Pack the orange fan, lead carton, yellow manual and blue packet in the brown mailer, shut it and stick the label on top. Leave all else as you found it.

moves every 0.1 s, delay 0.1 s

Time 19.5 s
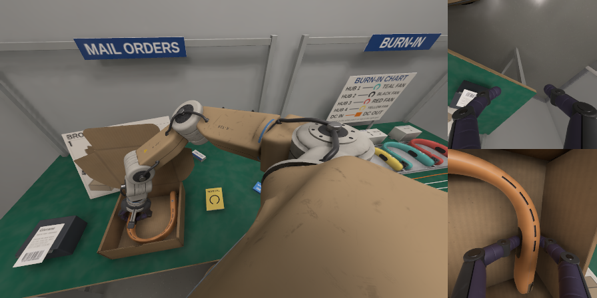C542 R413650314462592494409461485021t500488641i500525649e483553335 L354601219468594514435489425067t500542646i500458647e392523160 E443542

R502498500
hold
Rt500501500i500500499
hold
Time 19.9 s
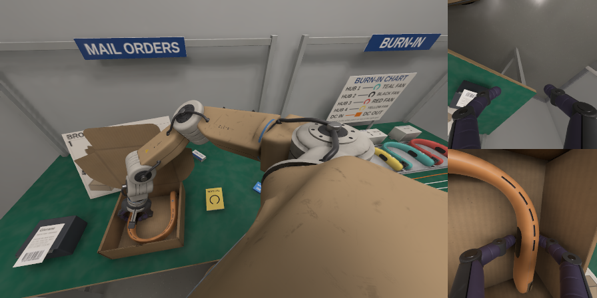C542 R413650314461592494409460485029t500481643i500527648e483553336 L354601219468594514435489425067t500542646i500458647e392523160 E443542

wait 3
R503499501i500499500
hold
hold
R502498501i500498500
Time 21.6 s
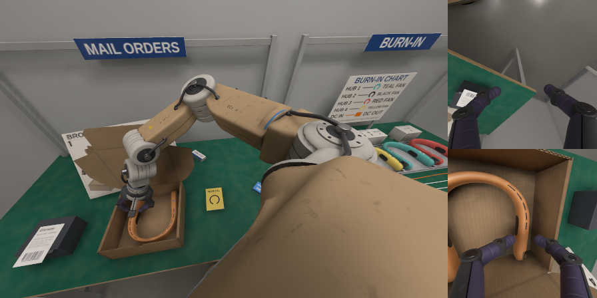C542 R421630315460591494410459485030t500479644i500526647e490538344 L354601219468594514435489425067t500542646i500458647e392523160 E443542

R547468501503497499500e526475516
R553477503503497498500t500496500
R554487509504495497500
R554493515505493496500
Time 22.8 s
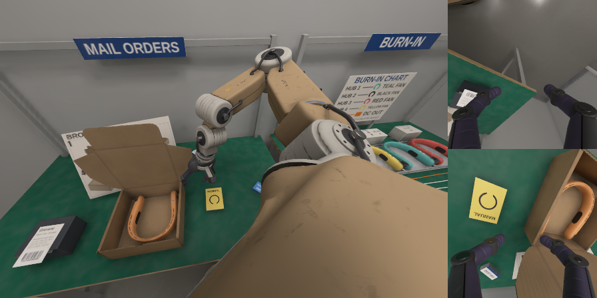C542 R477619337471596504415476454054t500465646i500535647e538529362 L354601219468594514435489425067t500542646i500458647e392523160 E443542

R537512541506494498500
R529513544506494498500
R514512549507493498500
R498510551507492498500
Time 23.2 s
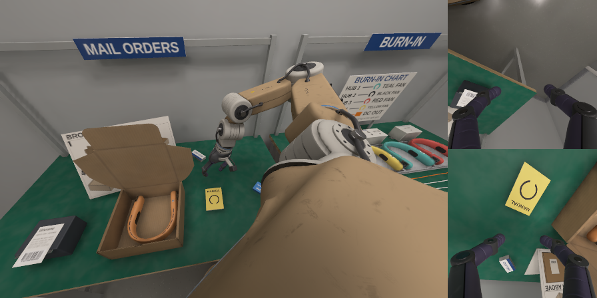C542 R491624355473596508419482444054t500465646i500535647e559536360 L354601219468594514435489425067t500542646i500458647e391523160 E443542

R485509552508491499500
R478507549508491499500
R472506547508492499500
R468505546508492500500
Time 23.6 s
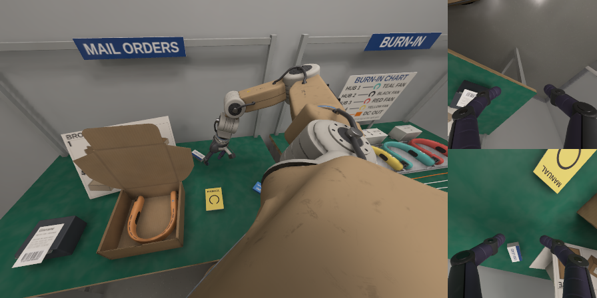C542 R488629376474595514426489434054t500465646i500535647e555537361 L354601219468594514435489425067t500542646i500458647e391523160 E443542

R468504543507492500500
R468504542507492500500
R473503533506494500500
R480502524505495500500
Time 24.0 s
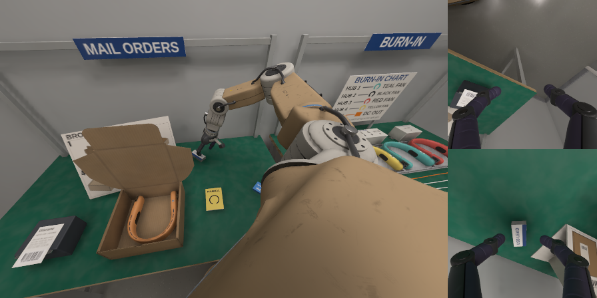C542 R474632397473594520435497424054t500465646i500535647e536538363 L354601219468594514435489425067t500542646i500458647e392523159 E443542

R489499512
R495498503502499501500
hold
hold
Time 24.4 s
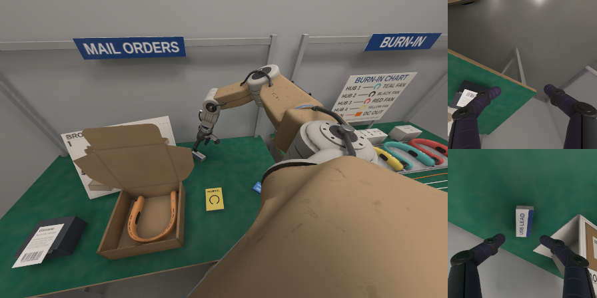C542 R470632401472594522437499422054t500465646i500535647e533539363 L354601219468594514435489425067t500542646i500458647e392523159 E443542

R500498499
hold
R499503500
R496511501
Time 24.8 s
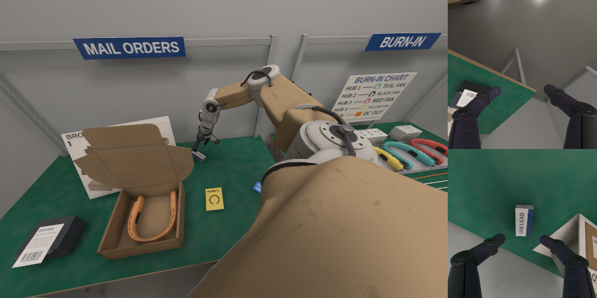C542 R470633402472593522437500422054t500465646i500535647e532539363 L354601219468594514435489425067t500542646i500458647e392523159 E443542

R493521503
R490530505
R489532506501501499500
R491528505
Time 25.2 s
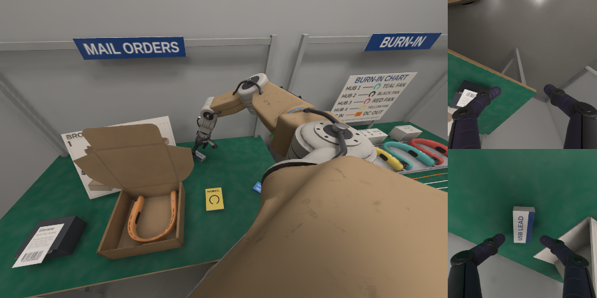C542 R466643404472593522437499422054t500465646i500535647e526545362 L354601219468594514435489425067t500542646i500458647e392523159 E443542

R493521504t500501500i500497499
R496516503t500506499i500490498
R497512502t500501500i500497499
Rt500507499i500489498
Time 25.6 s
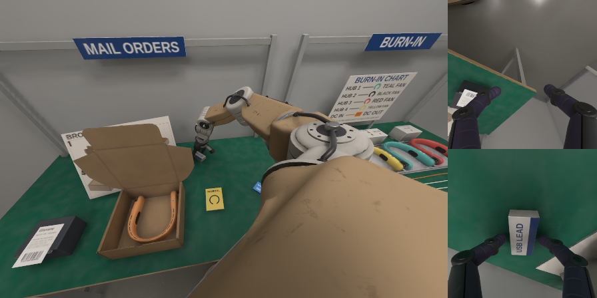C542 R463652406473594522437500422046t500468645i500530646e518553359 L354601219468594514435489425067t500542646i500458647e392523159 E443542

Rt500501500i500498500
Rt500507499i500490499
Rt500503501i500498502
Rt500500501i500502501
Rt500503500i500495499
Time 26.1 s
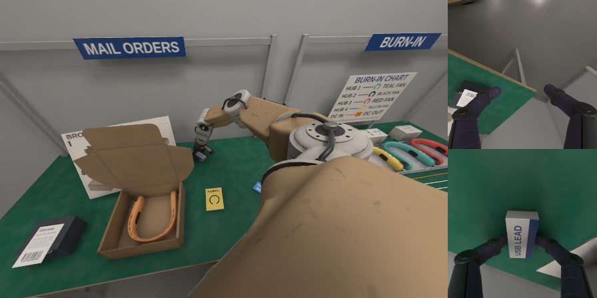C542 R463653406473593523437501423037t500471645i500525646e516555358 L354601219468594514435489425067t500542646i500458647e392523159 E443542

Rt500509497i500485495
Rt500515495i500478492
Ri500480493
Rt500515496i500479493
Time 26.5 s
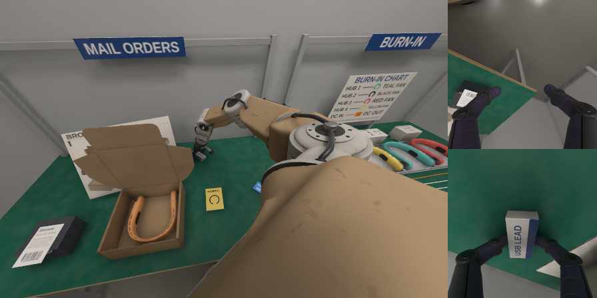C542 R463653406473593523437501423035t500473645i500524646e516555358 L354601219468594514435489425067t500542646i500458647e392523159 E443542

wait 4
R501498498
hold
hold
R501489498
R501480498
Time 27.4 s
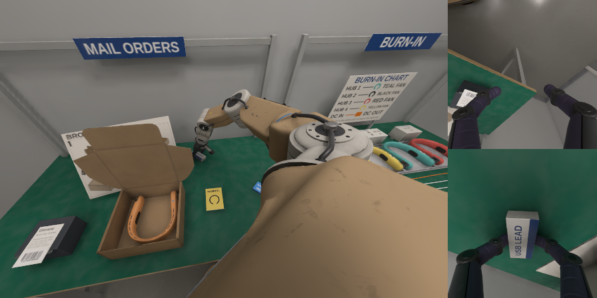C542 R463653406473593523437501422034t500473645i500524646e516555358 L354601219468594514435489425067t500542646i500458647e392523159 E443542

R501469498
R501463499
R500465499
R501473498
